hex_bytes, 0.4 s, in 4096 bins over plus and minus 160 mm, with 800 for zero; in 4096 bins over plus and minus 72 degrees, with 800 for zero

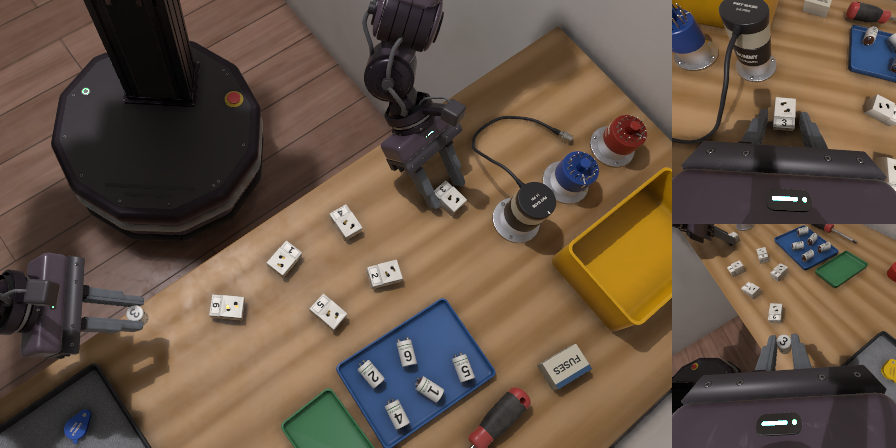R -194 784 154, 74 67 6, 7 0 -100, 20. L 234 862 368, 49 68 -54, -73 -1 -68, 46. Camera 883, 7 94 33, 100 -8 0

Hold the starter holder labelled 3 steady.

7FF7FE7FB800800800FFF7FF80081C8017FB800F2D
